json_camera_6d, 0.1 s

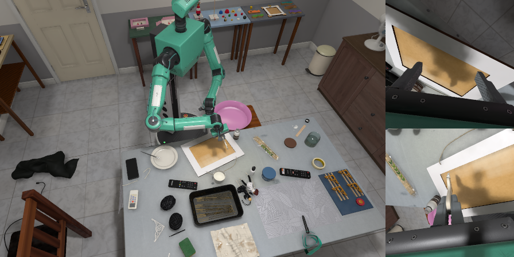R 205 64 1593, 32 51 80, -92 37 13, 6. L 131 1 1829, 3 93 37, 79 -25 56, 100. Base. Camera 1545, -1 -61 -80
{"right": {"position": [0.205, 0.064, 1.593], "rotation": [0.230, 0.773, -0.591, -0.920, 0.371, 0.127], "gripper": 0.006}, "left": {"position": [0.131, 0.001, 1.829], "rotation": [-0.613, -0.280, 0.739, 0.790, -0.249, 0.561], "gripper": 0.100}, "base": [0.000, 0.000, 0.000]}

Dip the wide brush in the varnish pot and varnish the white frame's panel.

{"right": {"position": [0.206, 0.064, 1.593], "rotation": [0.231, 0.773, -0.591, -0.920, 0.371, 0.127], "gripper": 0.000}, "left": {"position": [0.132, 0.023, 1.845], "rotation": [-0.511, -0.294, 0.808, 0.850, -0.314, 0.424], "gripper": 0.100}, "base": [0.000, 0.000, 0.001]}
